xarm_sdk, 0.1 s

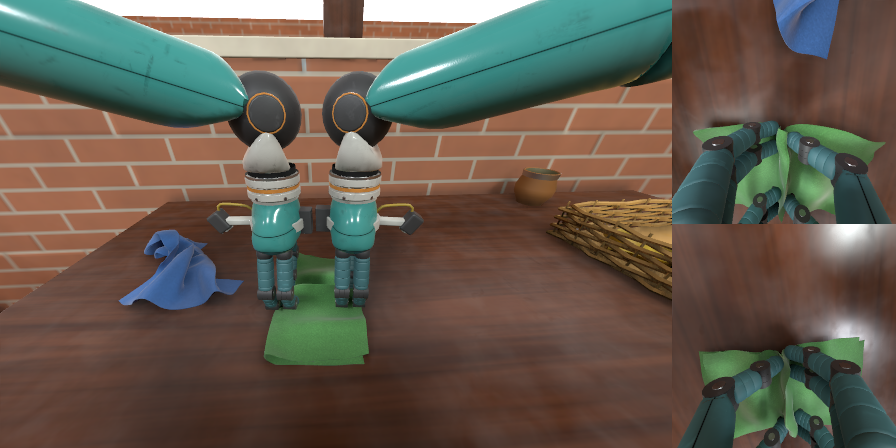R 440 -21 15, -6 1 -100, -100 4 6, 1, tips 0 -9 142, 12 9 145, -12 10 145. L 439 71 15, -4 0 -100, 100 -3 -4, 7, tips 0 11 143, 12 -13 145, -12 -12 145. Base. Head 0 29. Camera 198 0 260, 88 0 -48, 0 -100 0
right.set_servo_cartesian([439.8, -20.6, 15.4, 176.8, 0.2, -92.5])
right.set_gripper_position(9)
right.move_thumb(0.0, -9.0, 142.4)
right.move_index(11.5, 8.6, 144.7)
right.move_middle(-11.5, 10.4, 144.8)
left.set_servo_cartesian([439.2, 71.1, 15.4, -177.6, 0.1, 88.0])
left.set_gripper_position(44)
left.move_thumb(0.0, 10.9, 142.8)
left.move_index(11.5, -13.4, 145.5)
left.move_middle(-11.5, -12.0, 144.9)
base.move(0.0, 0.0, 0.0)
head.move(0.0, 28.7)

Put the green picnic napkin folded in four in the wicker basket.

right.set_servo_cartesian([438.7, -21.6, 12.2, 176.4, 0.1, -92.5])
right.set_gripper_position(0)
right.move_thumb(0.0, -1.7, 140.2)
right.move_index(11.5, 2.3, 142.6)
right.move_middle(-11.5, 3.2, 143.0)
left.set_servo_cartesian([438.2, 72.7, 11.9, -177.2, 0.0, 88.1])
left.set_gripper_position(0)
left.move_thumb(0.0, 4.4, 140.6)
left.move_index(11.5, -6.1, 142.9)
left.move_middle(-11.5, -6.8, 143.2)
